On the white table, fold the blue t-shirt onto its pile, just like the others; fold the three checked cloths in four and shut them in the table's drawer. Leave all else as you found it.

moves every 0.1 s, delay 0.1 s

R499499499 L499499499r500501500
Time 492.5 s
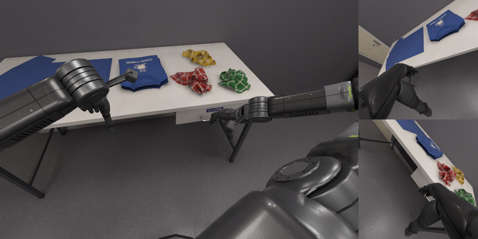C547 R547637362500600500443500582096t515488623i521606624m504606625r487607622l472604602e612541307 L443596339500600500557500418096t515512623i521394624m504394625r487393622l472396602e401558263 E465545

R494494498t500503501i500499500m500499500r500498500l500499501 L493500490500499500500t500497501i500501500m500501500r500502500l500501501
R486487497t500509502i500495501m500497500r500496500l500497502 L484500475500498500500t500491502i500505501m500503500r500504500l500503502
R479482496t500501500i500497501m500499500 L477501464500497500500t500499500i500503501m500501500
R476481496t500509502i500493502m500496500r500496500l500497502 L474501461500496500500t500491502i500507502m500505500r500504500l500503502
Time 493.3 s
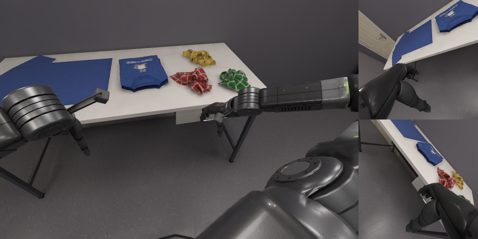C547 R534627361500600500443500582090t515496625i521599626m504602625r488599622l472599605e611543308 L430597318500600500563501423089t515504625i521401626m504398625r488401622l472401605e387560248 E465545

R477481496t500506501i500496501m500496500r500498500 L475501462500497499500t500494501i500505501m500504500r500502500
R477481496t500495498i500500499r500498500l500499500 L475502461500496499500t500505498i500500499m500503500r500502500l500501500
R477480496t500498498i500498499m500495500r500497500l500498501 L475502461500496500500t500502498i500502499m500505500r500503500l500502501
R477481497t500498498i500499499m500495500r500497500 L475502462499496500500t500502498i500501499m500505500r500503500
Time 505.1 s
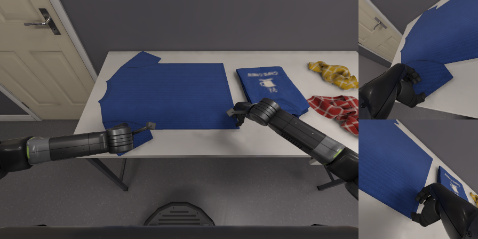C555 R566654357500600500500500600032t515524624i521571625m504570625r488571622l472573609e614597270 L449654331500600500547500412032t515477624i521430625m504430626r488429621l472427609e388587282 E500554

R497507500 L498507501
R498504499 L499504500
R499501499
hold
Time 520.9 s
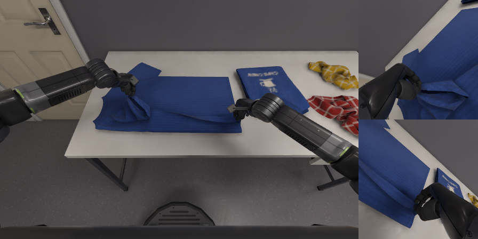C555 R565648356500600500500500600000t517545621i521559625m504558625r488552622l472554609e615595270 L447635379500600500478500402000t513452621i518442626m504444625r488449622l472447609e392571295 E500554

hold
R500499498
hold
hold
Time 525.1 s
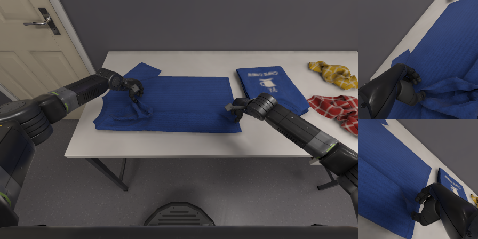C555 R565653362500600500500500600029t514525625i521569626m504569625r488570622l472572609e611598273 L448653392500600500460500408028t515475625i521431625m504431625r488431622l472429609e408580302 E500554

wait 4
R500498498
hold
hold
hold
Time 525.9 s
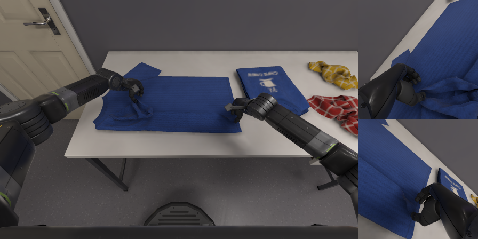C555 R565653362500600500500500600030t514524625i521569626m504569626r488570622l472572609e611598273 L448654392500600500460500408029t515475625i521431625m504430625r488430622l473428609e408580302 E500554

R500490509i500501500m500501500r500501500l500501500 L500488508t500502500i500499500m500499500r500499500l500499500
R500480518 L499477515
R501472521 L497469517500498500500
R503470518 L492470511500495500500e499482506
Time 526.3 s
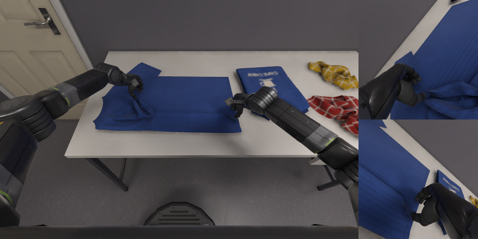C555 R565649367500600500500500600031t514524625i521570626m504570626r488571622l472572609e610597276 L447648396500600500460500408032t515476625i521430625m504430625r488429622l472428609e410579304 E500554

R504467514 L488467507501493500500
R504465512 L485467503500492500500
R504465511 L486467502500492500500
R504467511 L486469503500493500500
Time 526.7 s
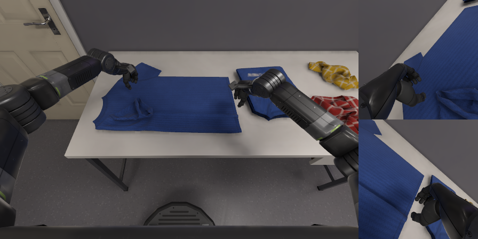C555 R567636373500600500500500600031t514524625i521570626m504570626r488571622l472573609e610592281 L443636399500600500469500405032t515477625i521430625m504430625r488429622l472427609e407572305 E500554

R502479507 L491480502500496500500
L496492500500498500500
R500499499
hold
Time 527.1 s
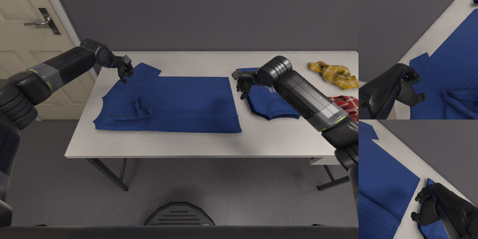C555 R567629375500600500500500600031t514524625i521570626m504570626r488571622l472573609e609589284 L440629400500600500475500403032t515477625i521430625m504430625r488429622l472427609e405568304 E500554

hold
L505509494500496500500l500499500
L510520490500492500500t500501500i500499500m500499500r500499500
L513527487500490500500l500499500
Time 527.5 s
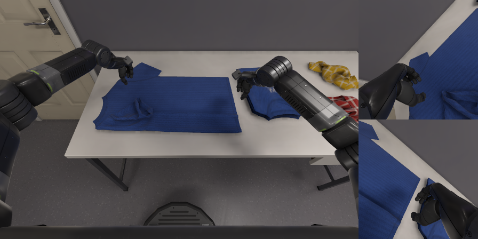C555 R567629375500600500500500600031t514524625i521570626m504570626r488571622l472573609e609589284 L441632399500600500478500402032t515477625i521430625m504429625r488429622l472427609e405568304 E500554

L512525488500489500500t500502500i500499500m500499500r500499500l500499500
L512525488500489500500i500499500m500499500l500499500
L512526488500490500500
L510527489500492500500e509511501
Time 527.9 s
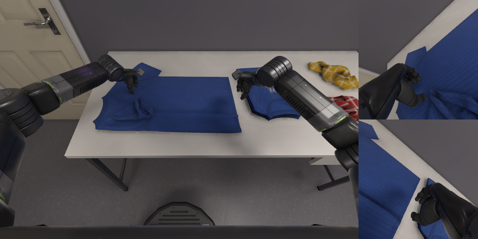C555 R567629375500600500500500600031t514524625i521570626m504570626r488571622l472573609e609589284 L446642394500600500493500400035t515478625i521428625m504428625r488428622l472426609e406573303 E500554

L508525492500494500500
L505516495
hold
hold
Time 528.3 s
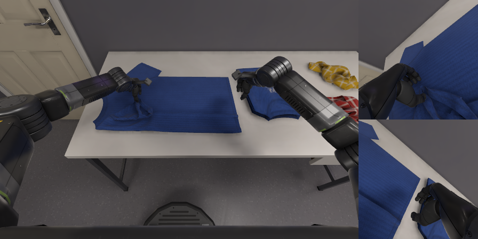C555 R567629375500600500500500600031t514524625i521570626m504570626r488571622l472573609e609589284 L449651392500600500500500400036t515479625i521428625m504428625r488428622l472426609e409577303 E500554

hold
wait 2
L500504499500499500500
L500509498
L501512497
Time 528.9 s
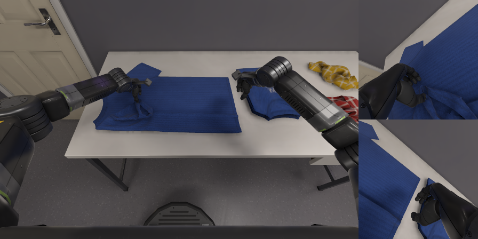C555 R567629375500600500500500600031t514524625i521570626m504570626r488571622l472573609e609589284 L449653392500600499501499400036t515479625i521428625m504428625r488428622l472426609e409578304 E500554

L500510497
L500507497
hold
hold
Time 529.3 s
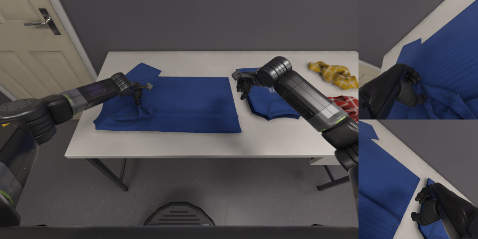C555 R567629375500600500500500600031t514524625i521570626m504570626r488571622l472573609e609589284 L449657391500600500501500400036t515479625i521428625m504428625r488428622l472426609e410580303 E500554

hold
Lt500498500r500502500l500502500
Lt500493499i500503500m500502500r500506500l500506500
Lt500496500m500503500r500503500l500503500
Lt500494499m500502500r500504500l500504500
Lt501485496i500508498m500504499r500503500l500503500
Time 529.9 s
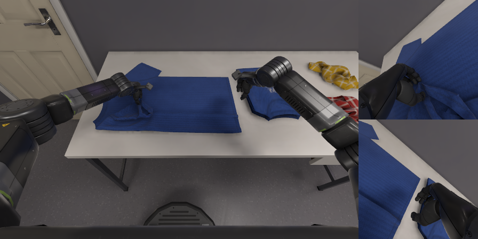C555 R567629375500600500500500600031t514524625i521570626m504570626r488571622l472573609e609589284 L449657391500600500501500400029t515474624i521431625m504430625r488432622l472430609e410580303 E500554

Lt500497499i500502499m500501499r500502500l500502500
Lt501490497i500506499m500504499r500503500l500503500
Lt502483493i500510497m500506498
Lt503476490i499514496m500508498
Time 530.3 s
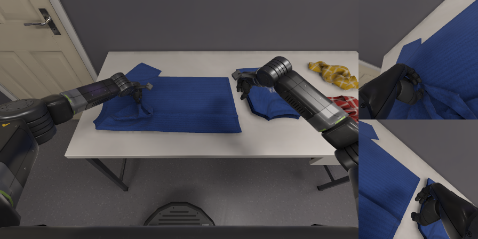C555 R567629375500600500500500600031t514524625i521570626m504570626r488571622l472573609e609589284 L449657391500600500501500400013t516463622i521437624m504434624r488436622l472434609e410580303 E500554

Lm500506498r500502500l500502500
Li500510497m500505499r500503500l500503500
Lt502487494i500511496r500503500l500503500
Lt502486494i500512496m500504499r500503500l501503500
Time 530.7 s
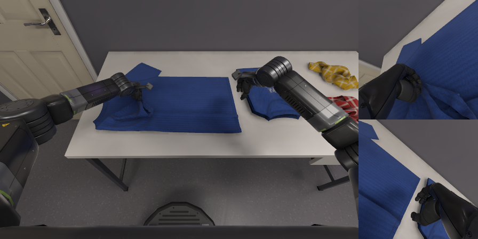C555 R567629375500600500500500600031t514524625i521570626m504570626r488571622l472573609e609589284 L449657391500600500501500400000t516453618i521441623m504440623r488439622l472437609e410580303 E500554

Lt502486494i499512496m501504499r500503500l501503500
Lt502486493i499513496m501504499
Lt502485493i499514495m500505499r500502500l500502500
Lr500502500l500502500
Lt502484492i499515494m500506498
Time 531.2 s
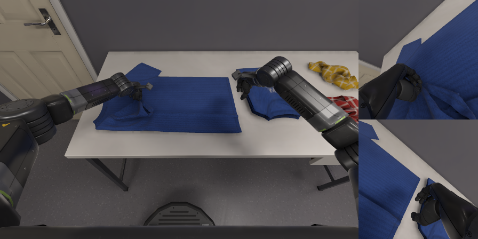C555 R567629375500600500500500600031t514524625i521570626m504570626r488571622l472573609e609589284 L449657391500600500501500400000t516452619i521441624m504442623r488442622l473441609e410580303 E500554

Lr500502500l500502500
Lt503484492i498516494
Lm501506498
Lm501507498r500501500l500501500
L499497500t503483492i499517494
L499493501t503483491r500501500l500501500
L498488503m500508497r500501500l500501500
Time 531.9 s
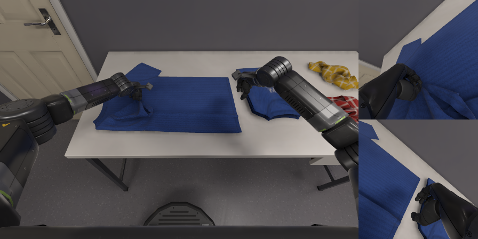C555 R567629375500600500500500600031t514524625i521570626m504570626r488571622l472573609e609589284 L449656391500600499501499400000t515451620i520441625m504442624r488445622l472443609e410580303 E500554

L497487504t504482490i500518493r500502500l500502500
L496488506
L495491508t504481490m501508497
L495493510
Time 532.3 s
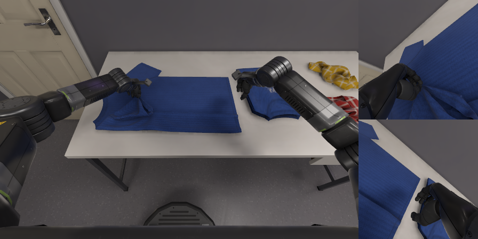C555 R567629375500600500500500600031t514524625i521570626m504570626r488571622l472573609e609589284 L448652393500600499501499400000t516451620i521442626m503443624r488447622l472445609e410578304 E500554

L494495511i498518492m501508497
L494496510t503481490r500501500l500501500
hold
L498498501501500500500m501509496
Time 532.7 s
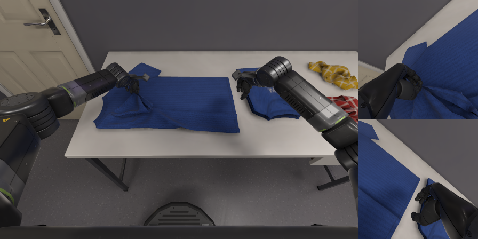C555 R567629375500600500500500600031t514524625i521570626m504570626r488571622l472573609e609589284 L446650398500600499501499400000t515451620i520442626m503443625r488448622l472446609e413578305 E500554

hold
Li500519492
hold
hold
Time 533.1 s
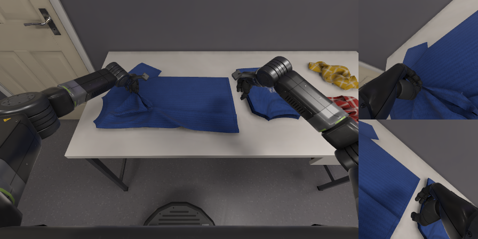C555 R567629375500600500500500600031t514524625i521570626m504570626r488571622l472573609e609589284 L445650398500600500501500400000t515451620i521442626m503443625r488448622l472447609e413578305 E500554

Lt503480489
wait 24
Lr500501500
hold
hold
hold
hold
hold
hold
hold
hold
hold
hold
hold
L502504496
L505508494
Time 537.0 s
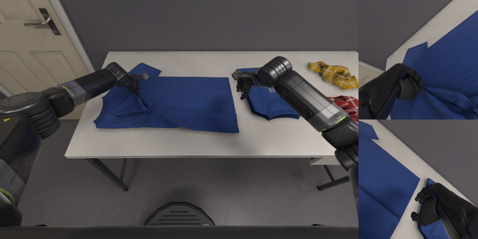C555 R567629375500600500500500600031t514524625i521570626m504570626r488571622l472573609e609589284 L445650398500600500501500400000t516450620i523443625m503443625r488449622l472447609e413578305 E500554

L506511493
L506509494
L504506496
hold
